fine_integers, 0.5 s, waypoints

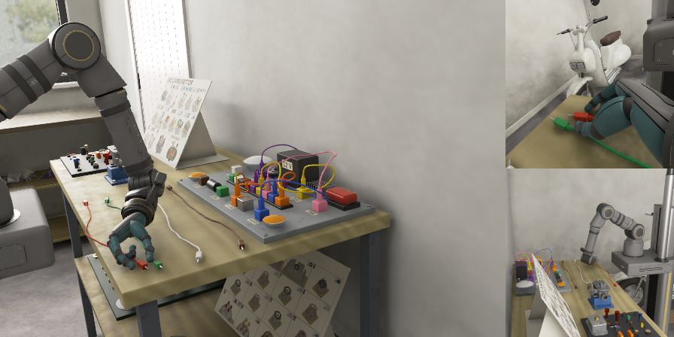R 308 -161 9, 14 -86 -50, -99 -17 0, 12, tips 14 22 104, 13 57 105, 5 36 62. Base. Camera 137 -942 378, 45 85 -26, 87 -48 -6
30830,-16075,941,17343,-14654,10047,1182,1375,2216,10423,1286,5695,10523,529,3621,6214,0,0,0

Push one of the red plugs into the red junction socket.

30858,-16098,838,17351,-14658,10034,251,1253,2832,10432,1313,4970,10548,525,3623,6226,-11,-3,0
